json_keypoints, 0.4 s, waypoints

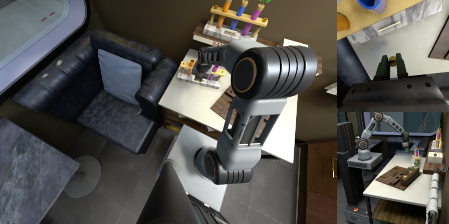R 474 238 138, 14 0 -99, 4 -100 0, 18. Base. Camera -10 193 701, 33 17 -93, 47 -88 0
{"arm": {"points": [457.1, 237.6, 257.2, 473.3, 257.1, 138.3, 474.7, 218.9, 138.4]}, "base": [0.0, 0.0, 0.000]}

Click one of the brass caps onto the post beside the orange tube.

{"arm": {"points": [488.9, 347.6, 272.9, 503.1, 366.3, 154.0, 507.9, 333.2, 154.1]}}
